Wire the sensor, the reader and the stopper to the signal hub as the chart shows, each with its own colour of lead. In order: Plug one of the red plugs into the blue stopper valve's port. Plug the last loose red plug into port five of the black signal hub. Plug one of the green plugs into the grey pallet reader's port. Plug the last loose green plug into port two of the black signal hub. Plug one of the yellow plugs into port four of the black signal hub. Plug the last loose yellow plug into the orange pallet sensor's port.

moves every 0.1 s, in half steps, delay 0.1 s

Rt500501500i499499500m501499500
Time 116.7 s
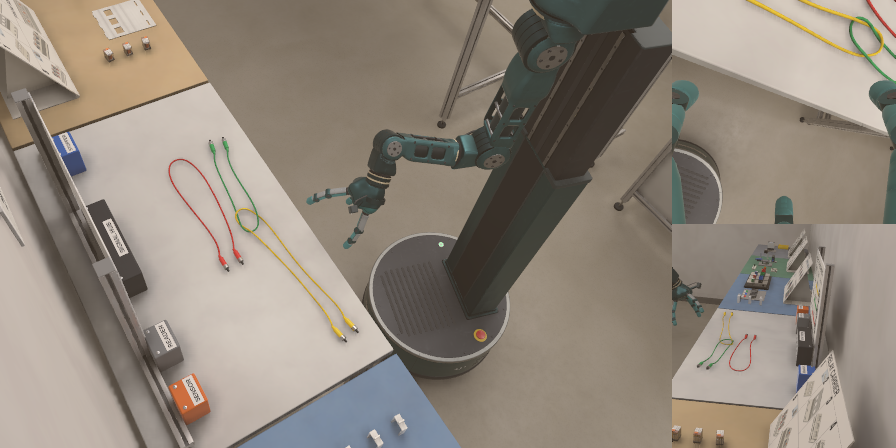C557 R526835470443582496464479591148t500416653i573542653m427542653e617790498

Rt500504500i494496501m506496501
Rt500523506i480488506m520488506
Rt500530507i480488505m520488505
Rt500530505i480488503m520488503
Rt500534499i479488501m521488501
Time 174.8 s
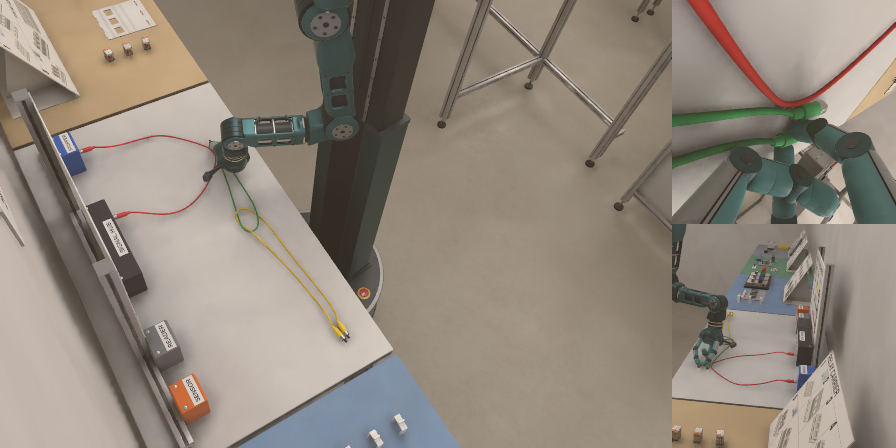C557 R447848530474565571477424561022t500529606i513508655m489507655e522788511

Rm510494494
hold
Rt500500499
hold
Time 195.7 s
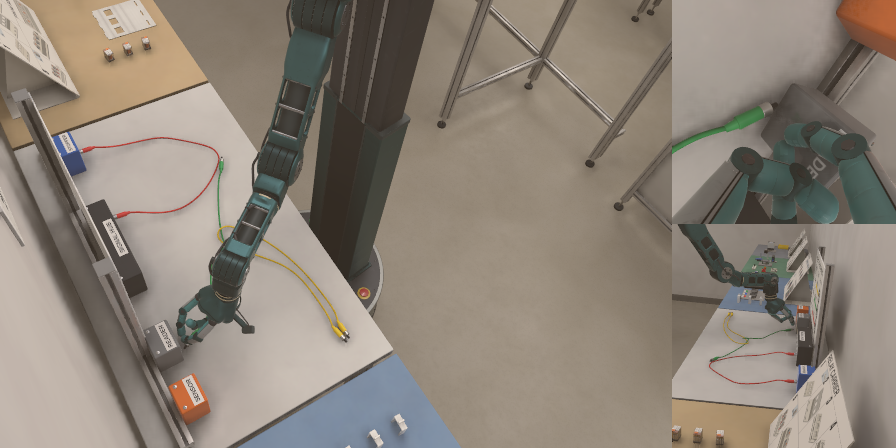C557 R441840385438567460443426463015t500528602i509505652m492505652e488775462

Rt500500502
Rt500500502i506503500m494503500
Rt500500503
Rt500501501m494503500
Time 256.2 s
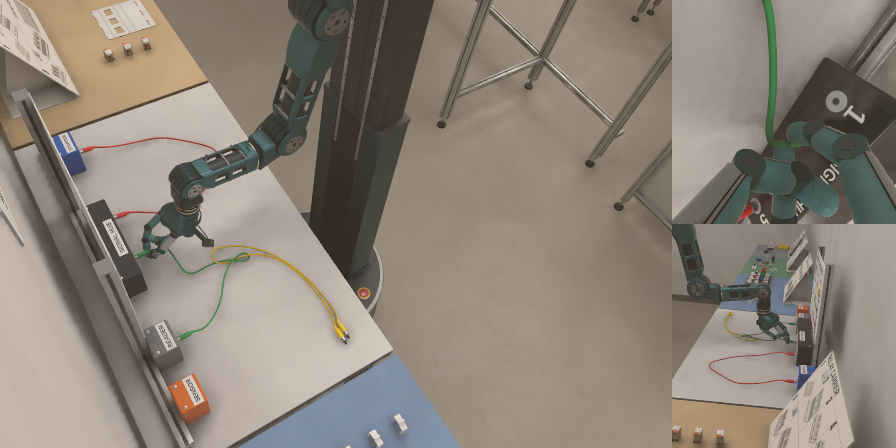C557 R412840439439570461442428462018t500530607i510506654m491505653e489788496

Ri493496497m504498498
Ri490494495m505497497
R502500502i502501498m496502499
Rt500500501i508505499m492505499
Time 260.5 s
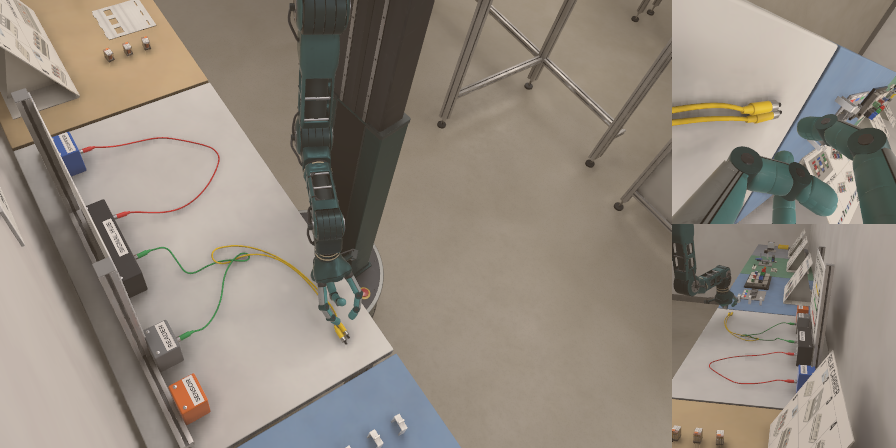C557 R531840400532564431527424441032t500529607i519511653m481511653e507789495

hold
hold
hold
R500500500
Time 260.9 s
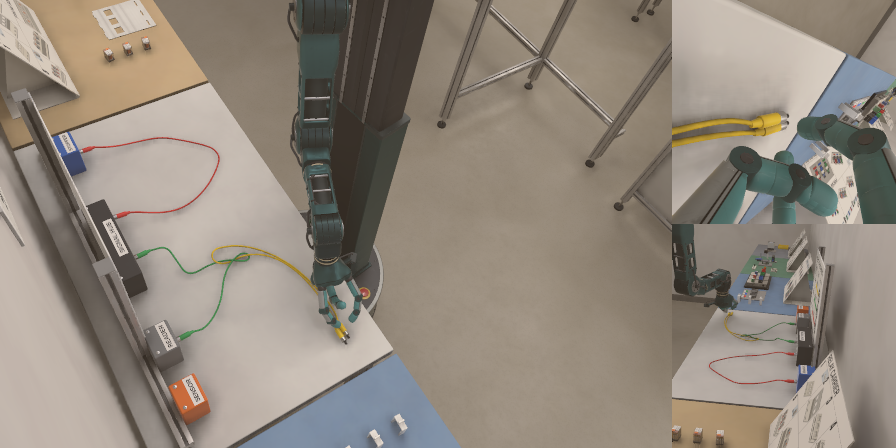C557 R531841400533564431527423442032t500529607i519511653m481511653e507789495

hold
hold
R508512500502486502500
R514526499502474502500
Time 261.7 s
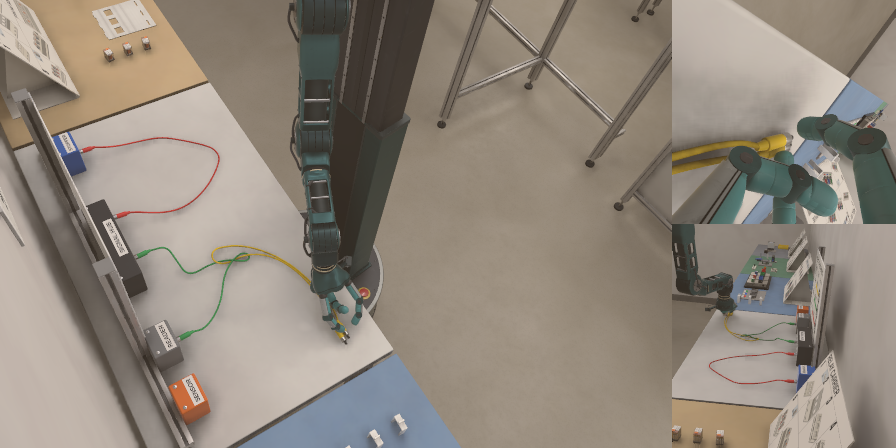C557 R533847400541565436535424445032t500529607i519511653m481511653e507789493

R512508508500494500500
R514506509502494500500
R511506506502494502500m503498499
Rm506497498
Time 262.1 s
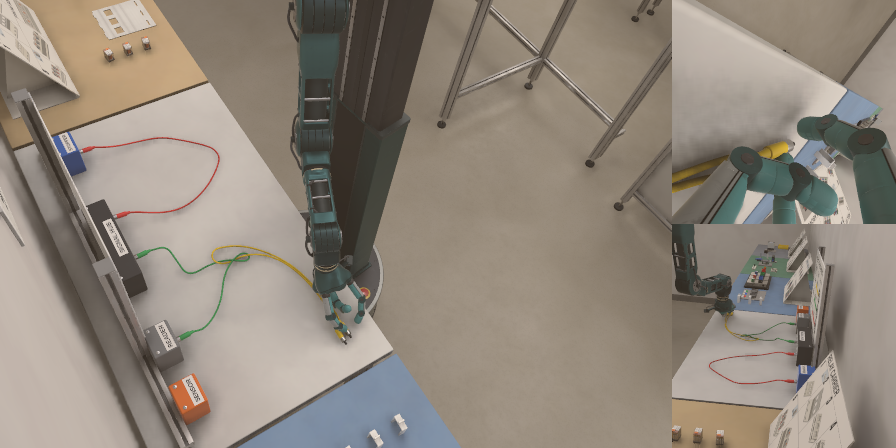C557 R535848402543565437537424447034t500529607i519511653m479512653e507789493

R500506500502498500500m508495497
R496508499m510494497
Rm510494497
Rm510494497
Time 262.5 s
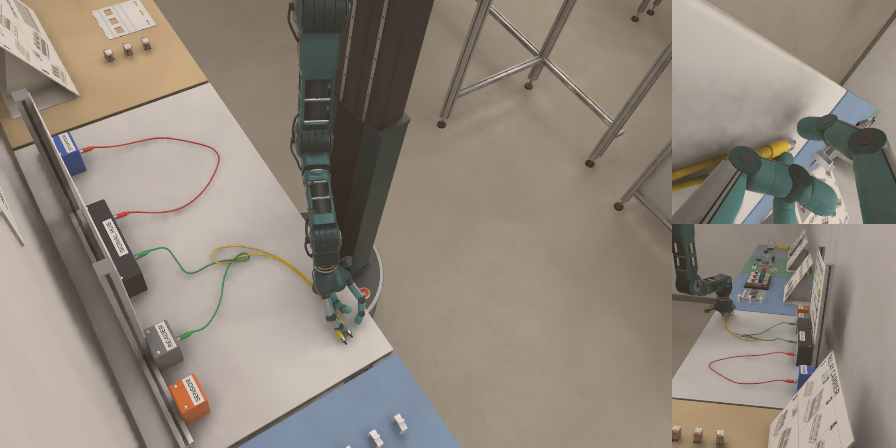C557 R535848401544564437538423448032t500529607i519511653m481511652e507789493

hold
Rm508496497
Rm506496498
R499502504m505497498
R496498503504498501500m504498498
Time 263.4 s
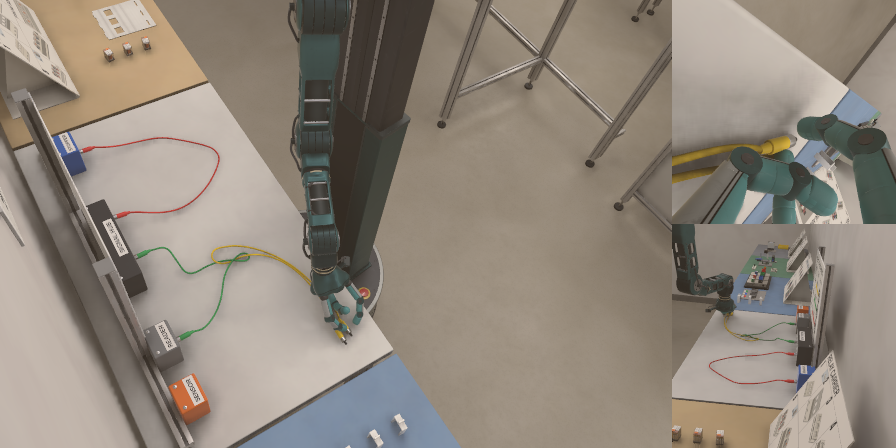C557 R534848401544566439539424447030t500529607i519511653m483510651e507789492

R509506506500498500500m493504503
R512504508500496500500m496502503
R509500506500494500500m501499501
R505498503m504498499
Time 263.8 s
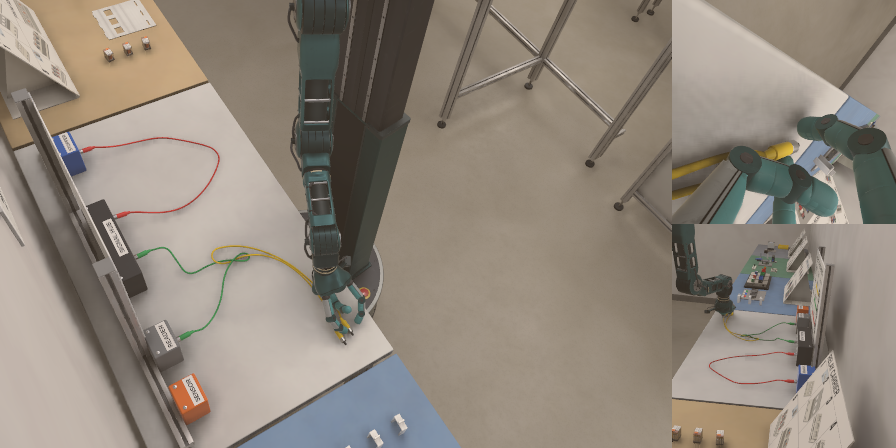C557 R536849402546566440540425448036t500529606i519511653m477514654e507789492

R498498498m504497498
R495500497
R495500497
hold
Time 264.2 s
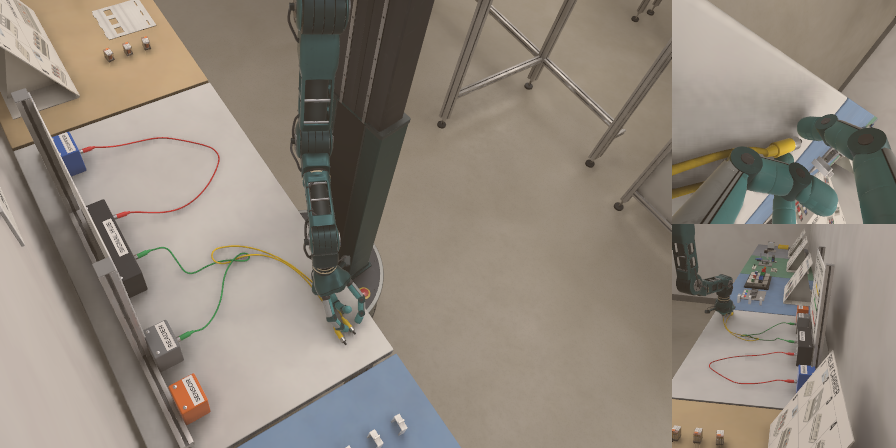C557 R535849402546566440540425448033t500529607i519511653m480511653e507789492

hold
hold
hold
R496500499500498500500
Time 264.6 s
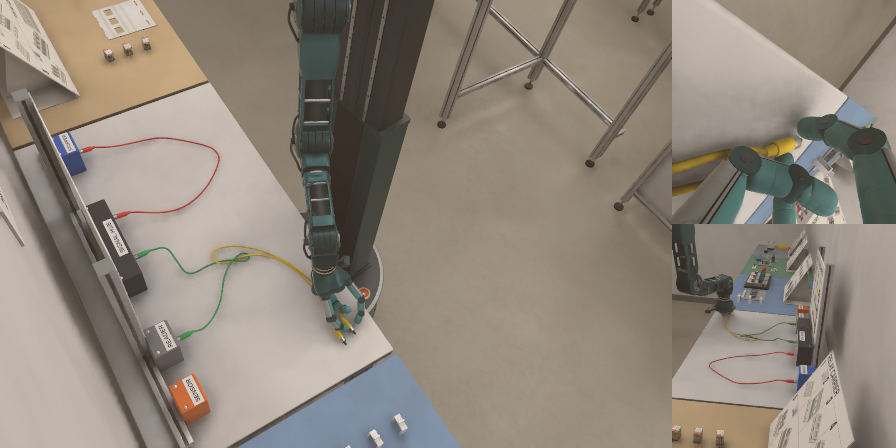C557 R535849402546566440540425448032t500529607i519511653m481511652e507789492

R491500498500496500500
R489500496
R491500498500498500500
hold
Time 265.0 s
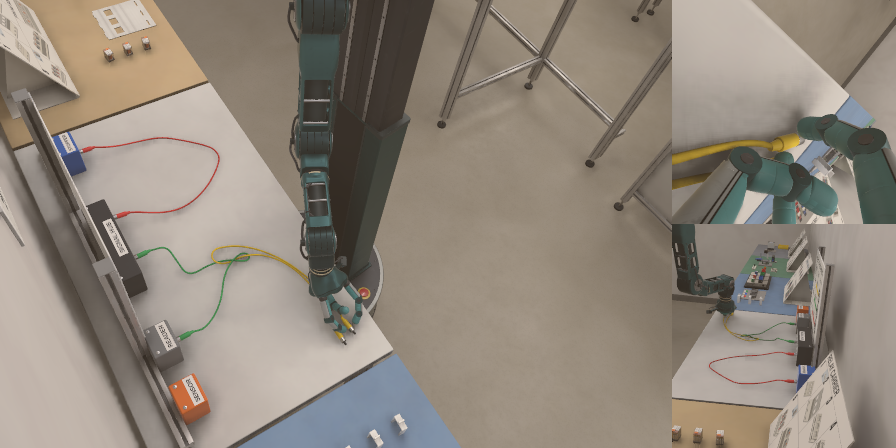C557 R533849401547566441541424449032t500529607i519511653m481511652e506789491

R500500502
hold
R502502502
hold
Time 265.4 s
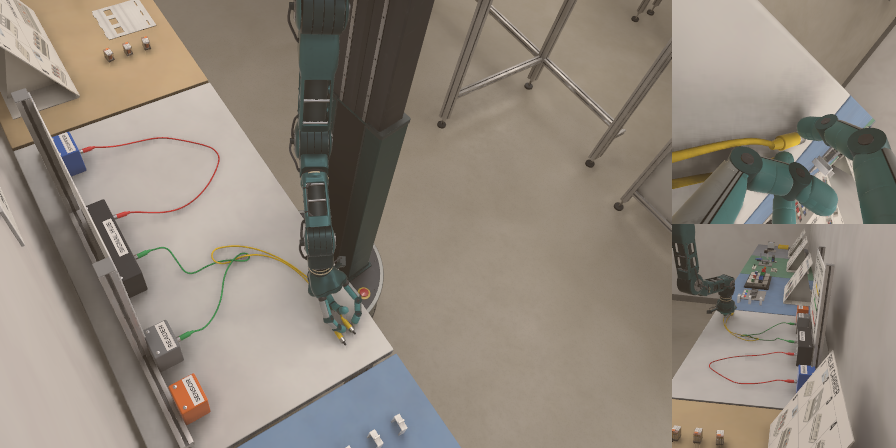C557 R533849401547566441541424449032t500529607i519511653m481511652e506789491

hold
hold
hold
Ri494497500m506497501
Ri494497501
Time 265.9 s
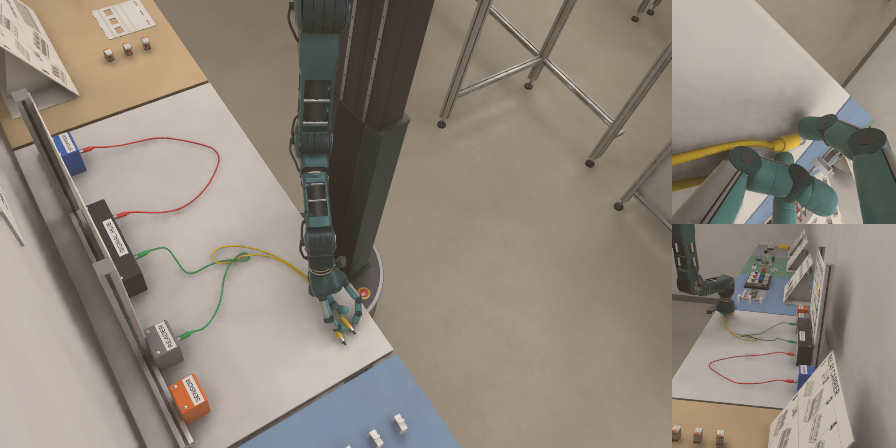C557 R533849401547566441541424449032t500529607i519511653m481511652e506789491

Ri494497501
Ri494496500m507496500
Ri493496499m506496499
R498502500500500500500i492495498m506497499
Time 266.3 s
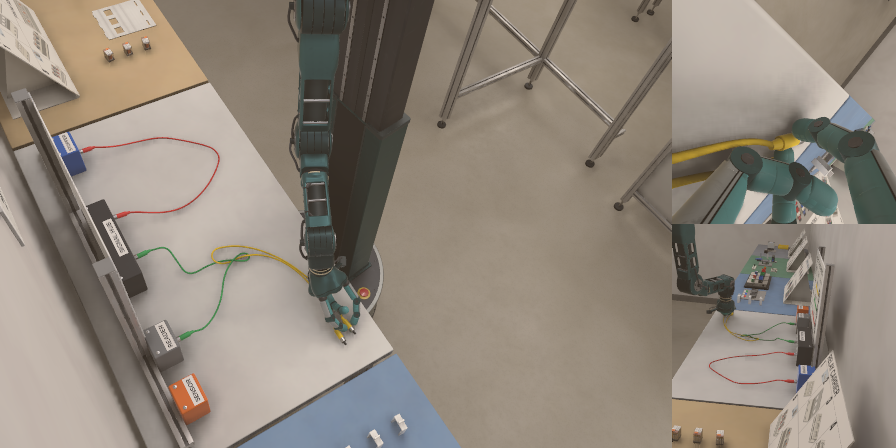C557 R533849402548565441541424449024t500529607i515508655m486508654e506789491

Rm508495497
Rm511494495
Rm512493493
R500504502m512493493
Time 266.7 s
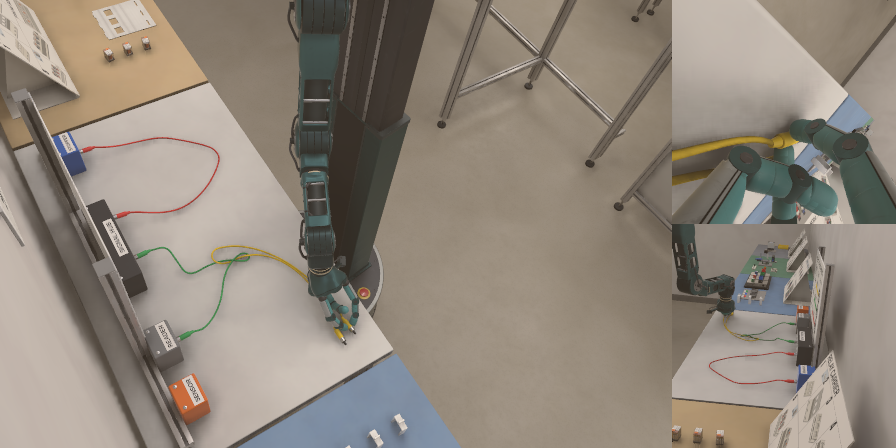C557 R533848401548565441541424450021t500529607i513507655m489507654e506789492

hold
Rt500500499m512493493
Ri498499500m498501499
Ri501501500m494503500
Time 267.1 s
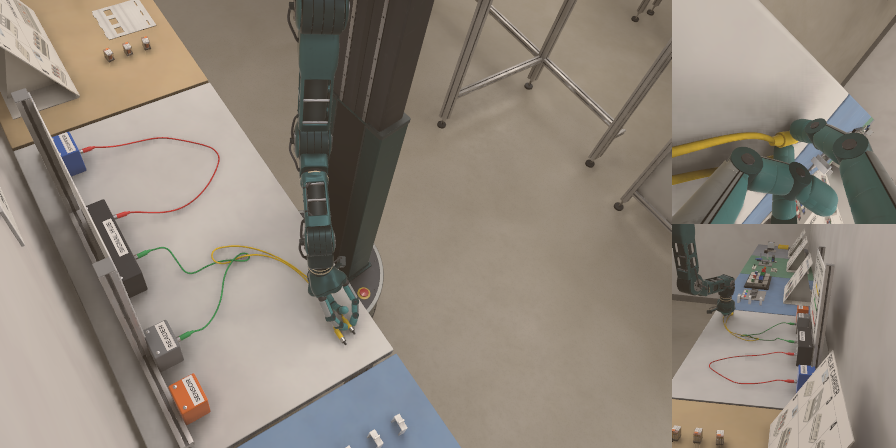C557 R533848401548565441541424450021t500529606i513508655m490506653e506789492

Ri504502500
Rt500500498i506503500m494503500
Rt500500497i506503499m495503500
Rt500500498i506503500m498501500
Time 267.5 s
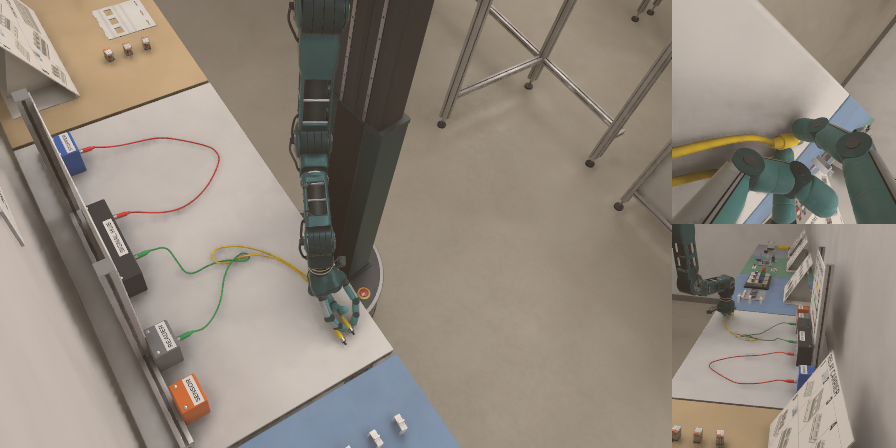C557 R533849402548565441541424449027t500529605i516509655m484509653e506789492

Ri503502500
Rt500500501i499499501m501499501
Ri498499499m501500500
Rt500500502m500500499
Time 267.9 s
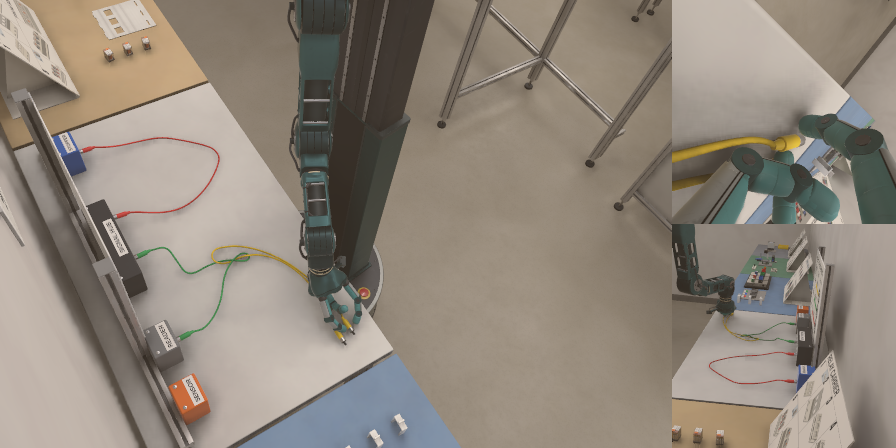C557 R533849402548565441541424449032t500529604i520511656m482510654e506789492

Rt500500502
Rt500500502i500500498m499501499
hold
hold
R500496500500508500500
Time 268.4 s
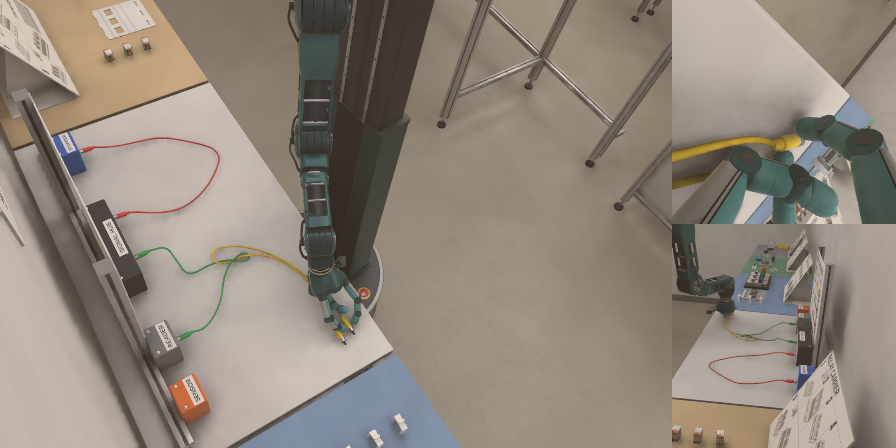C557 R533849402548565441541424449030t500529606i518510653m482510652e506789492

R500494502500516500500
R500498502
R500502500i501500500
hold
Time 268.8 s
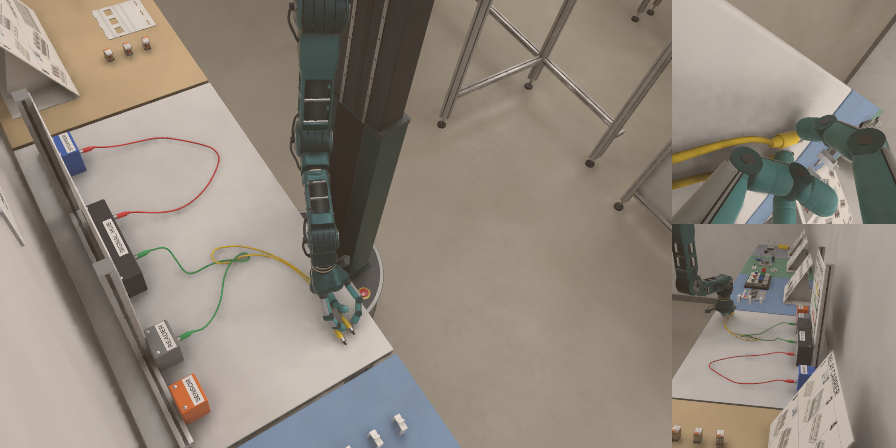C557 R533848402543565438537424446031t500529606i518510652m482511652e507789493

hold
R500500500
hold
hold
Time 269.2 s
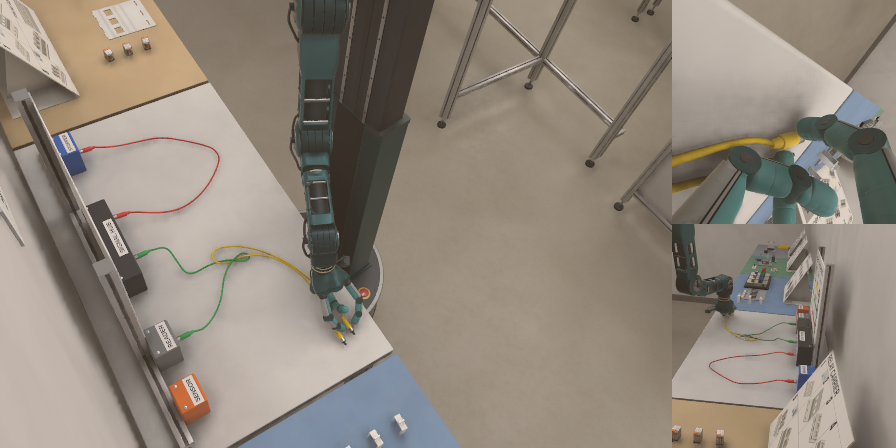C557 R533849402543565438537424446031t500529606i519511653m482511652e507789493

hold
hold
hold
hold
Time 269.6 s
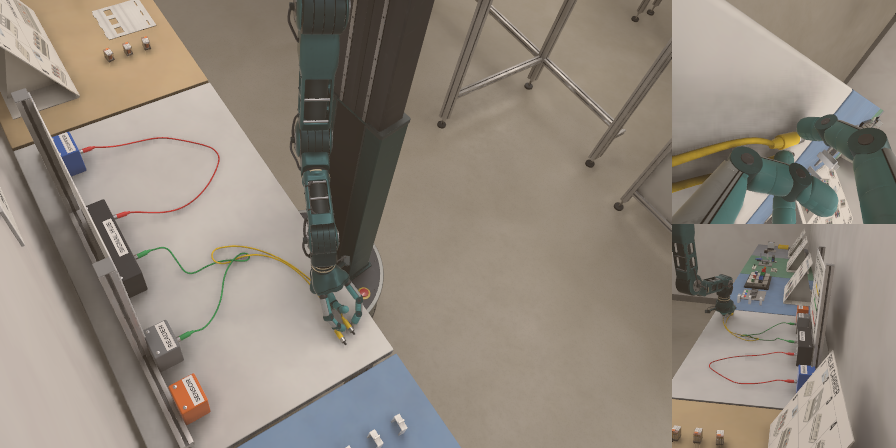C557 R533849402543565438538424446031t500529606i519511653m482511652e507789493

Ri494497501m506497501
hold
hold
Ri493496499m506496499
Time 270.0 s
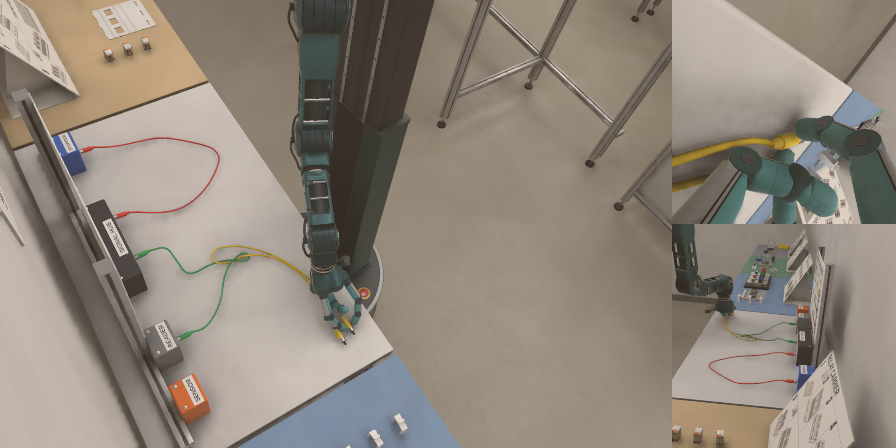C557 R533849402543565438538424446026t500529606i516509654m485509653e507789493

Ri495497499
Ri494496498m506496498
Ri491495496m508495497
Ri490494495m509495497
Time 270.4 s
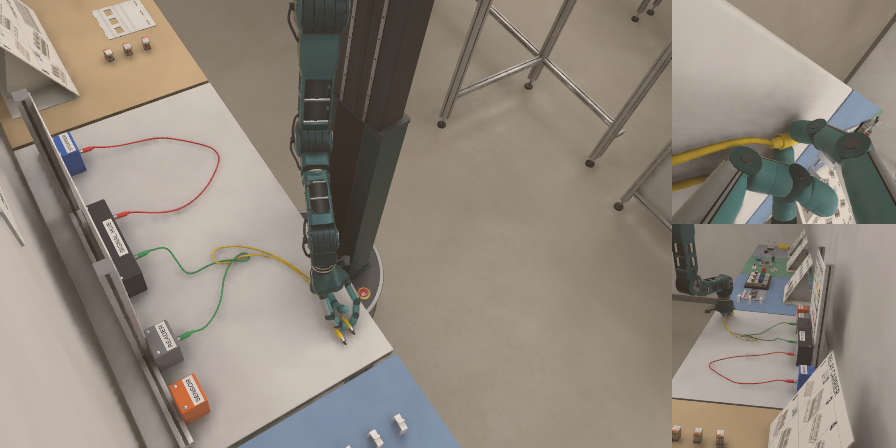C557 R533849402543565438537424447022t500529606i512507654m488507654e507789493

Ri489494494m509495496
Rt500500499i489493494m511494495
Rt500500498i488493493m512493493
hold
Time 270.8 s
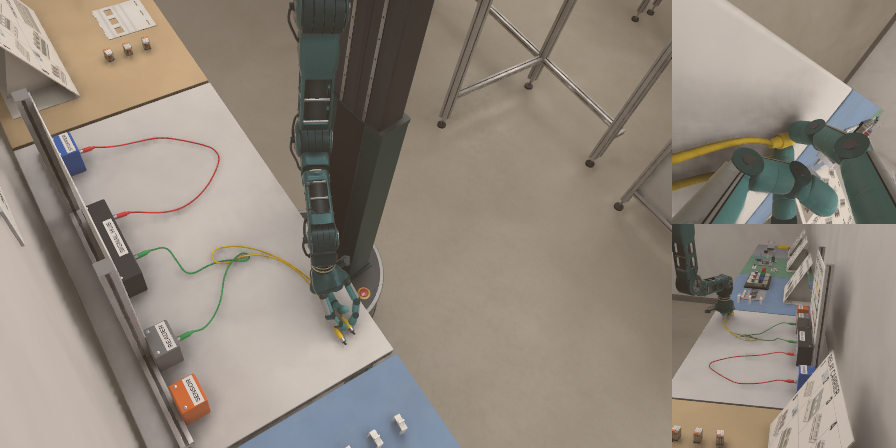C557 R533848402543565438537424447020t500529606i511507654m489507654e507789493

hold
R500494500
R500482502
R500450500
R500426498
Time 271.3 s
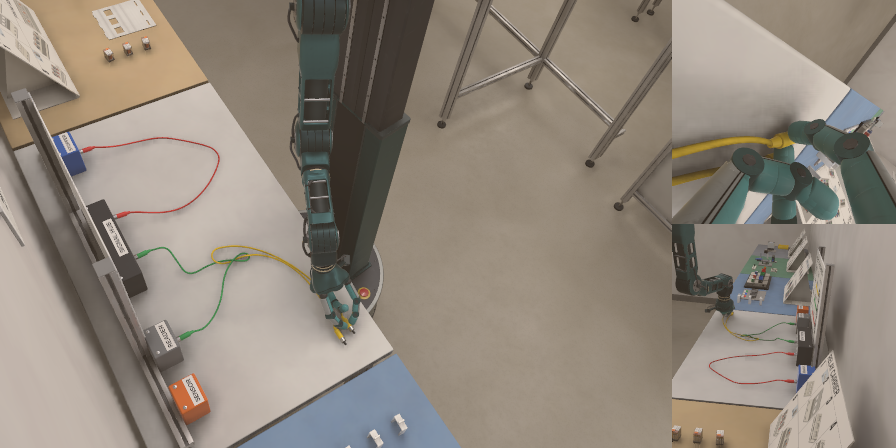C557 R533846402543566438538424446020t500529605i511507653m489506654e507789494

R500442498
hold
hold
hold
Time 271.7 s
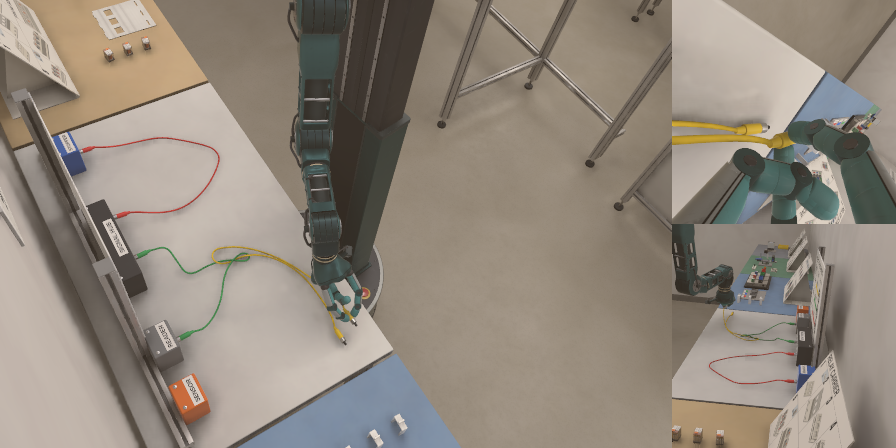C557 R533837402543566438538424446020t500529604i511507653m489506654e507789493

R500500500
R498496502500502500500
R487478507500506500500
R472464514500510500500
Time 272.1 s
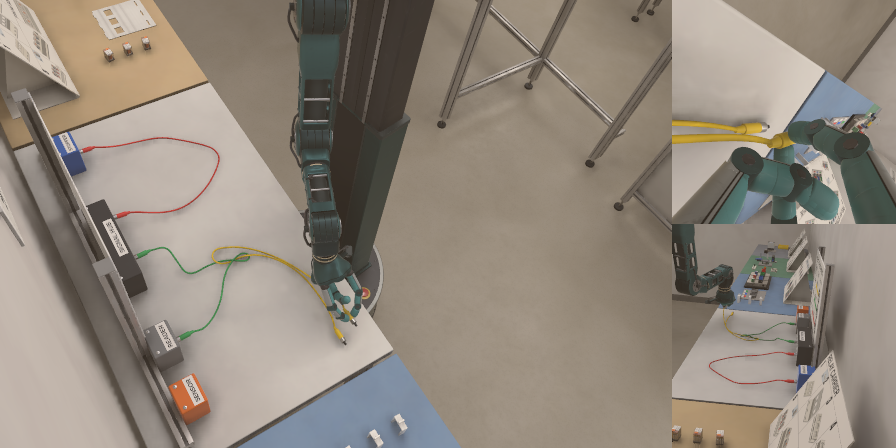C557 R533836402543566438537424446020t500529604i511507653m489506654e507789494

R442470528500520500500
R418488541500532500500
R406498549500536498500
R404498549500536500500
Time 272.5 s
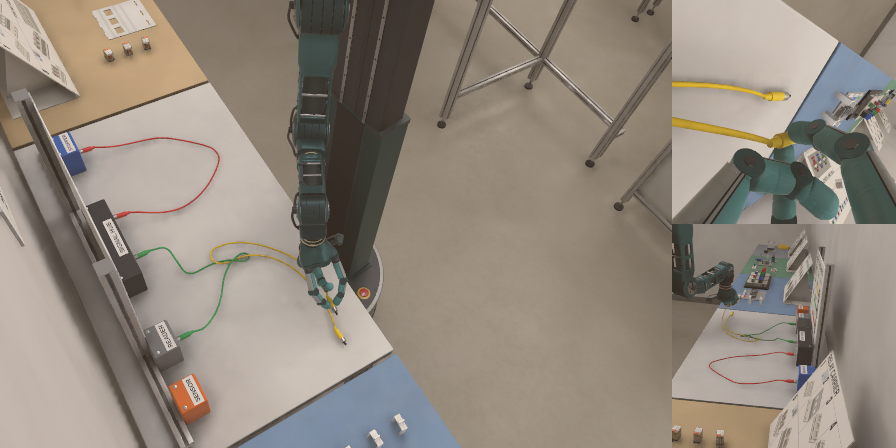C557 R517831409530565430525424440020t500529604i511507653m489506654e505790504

R403498548500536500500
R403498546500538500500
R405500545500538500500
R405500547500538502500
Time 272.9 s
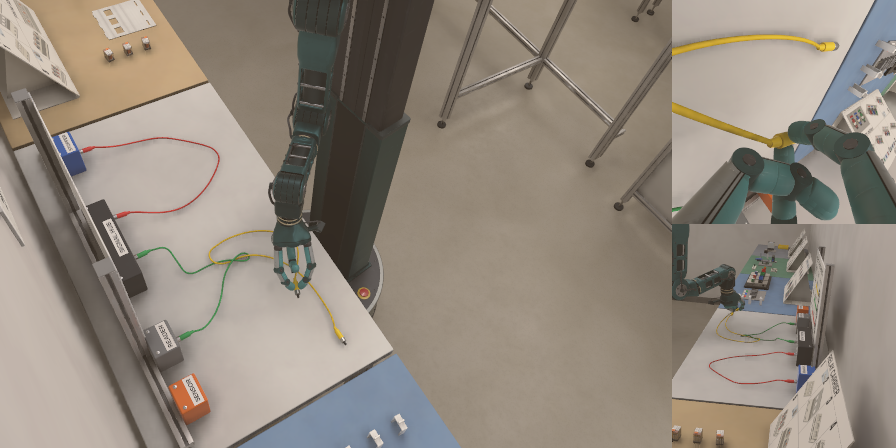C557 R499831418514565426510424435020t500529604i511507653m489506654e505790512

R403498548500536502500
R405498547500536502500
R405498545500538500500
R405500545502538500500
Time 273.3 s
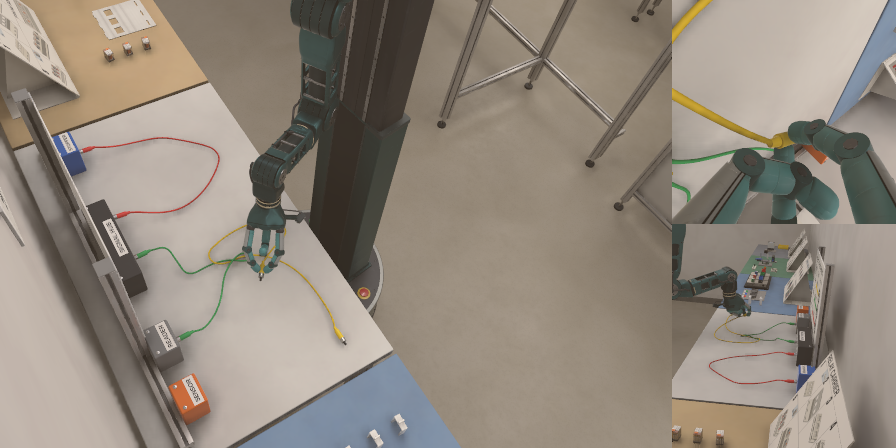C557 R479830428494565425494424435020t500529604i511507653m489506654e509790518

R403498544502536502500
R403498544500536502500
R403498544500538502500
R403498546500538500500
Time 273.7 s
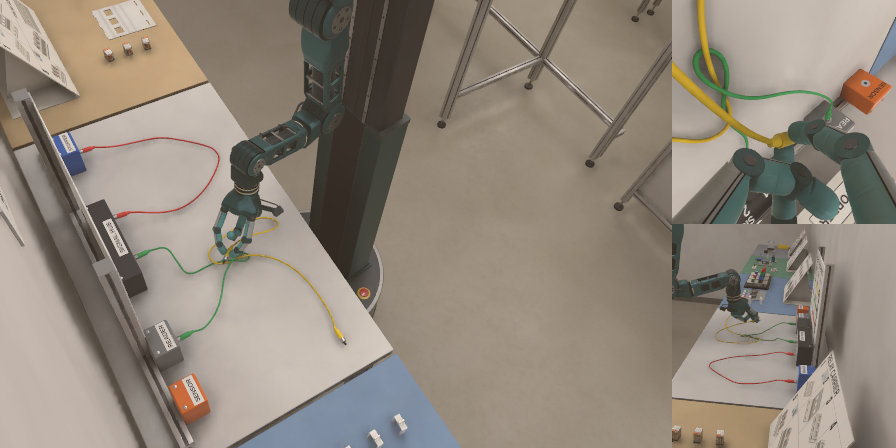C557 R455830439472566430475425439020t500529604i511507653m489506654e512790516

R405498545502538500500
R405498543502536502500
R403498544502536502500
R403500546500538502500
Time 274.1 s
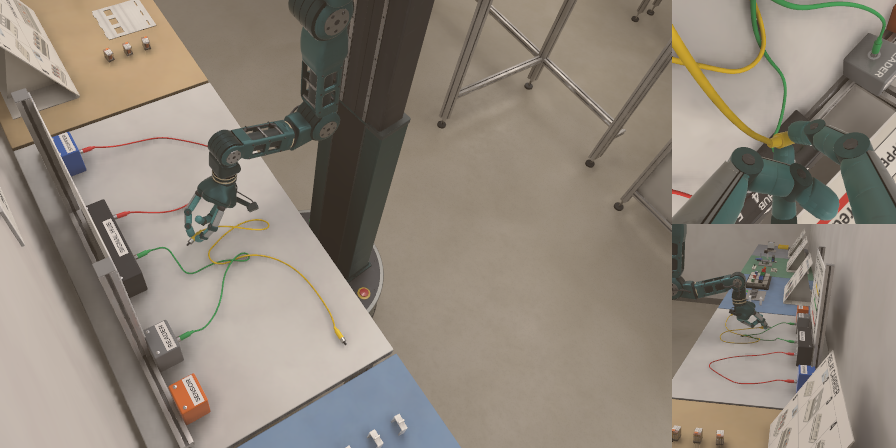C557 R437830447457566438462425446020t500529604i511507653m489506654e509790511

R403500546500538500500
R405498545502536500500
R403496544502536500500
R410498540502536502500
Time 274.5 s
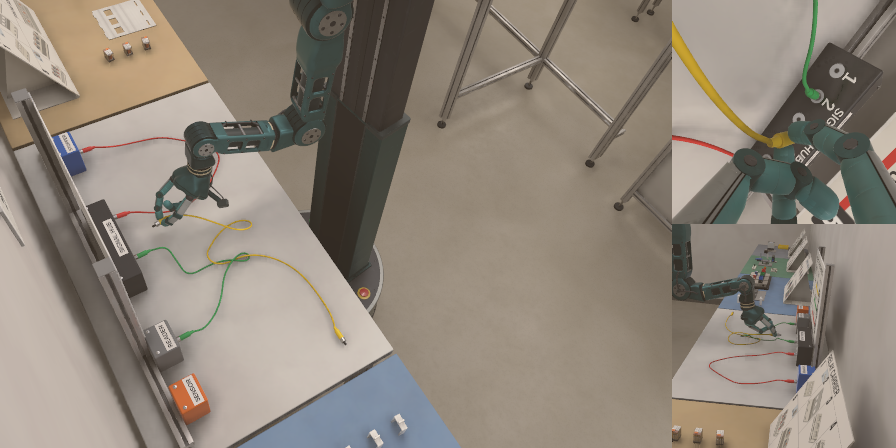C557 R417829457443566452449425457020t500529604i511506653m489506654e501790506

R442498526500524502500
hold
R498500502
hold
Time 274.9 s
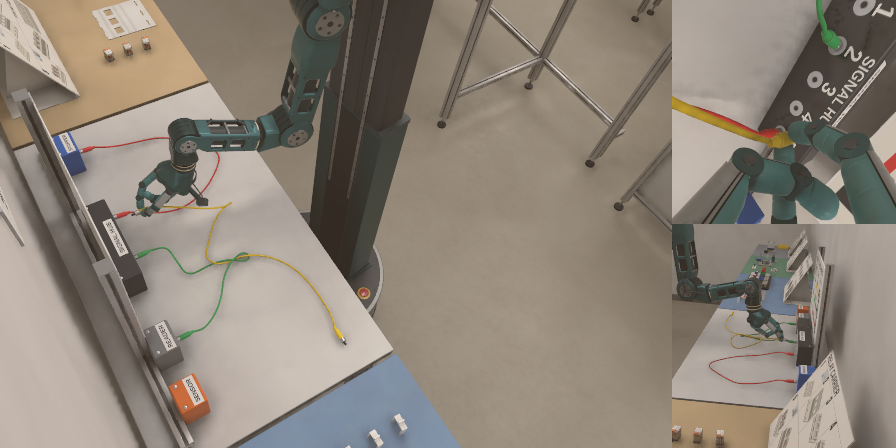C557 R406829462436566460444425465020t500529604i511506653m489506654e493789504

hold
hold
hold
hold
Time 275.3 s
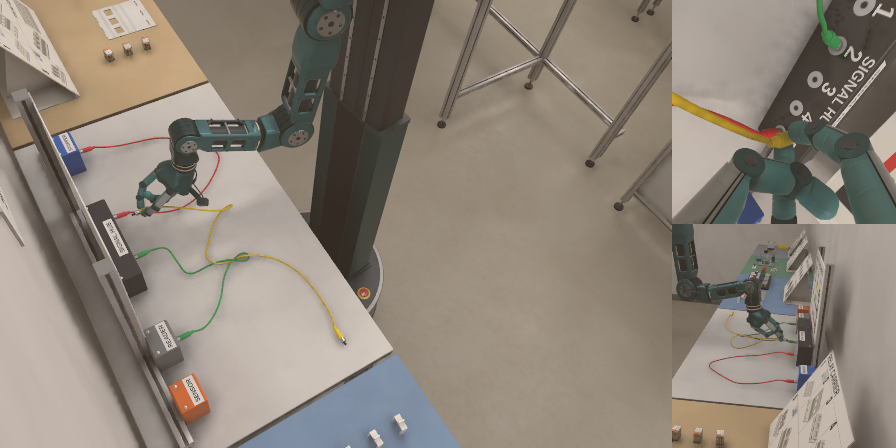C557 R406829462436566460444425465020t500529604i511506653m489506654e493789504

hold
hold
hold
hold
